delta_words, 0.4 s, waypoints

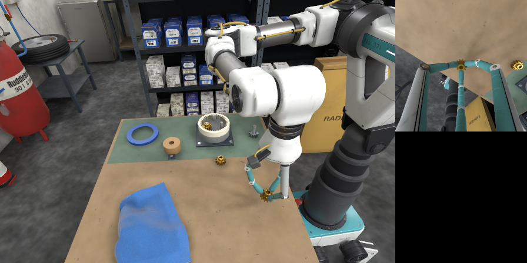R 150 493 334, 0 100 0, -14 0 99, 20, tips 0 -15 199, 15 8 200, -14 9 200. Base. Camera 1374, -4 65 76, 100 6 0

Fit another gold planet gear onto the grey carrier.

R left 36 up 33 away 99 tipnear 1 close 15t500512496i485492494m516491494 B500500500
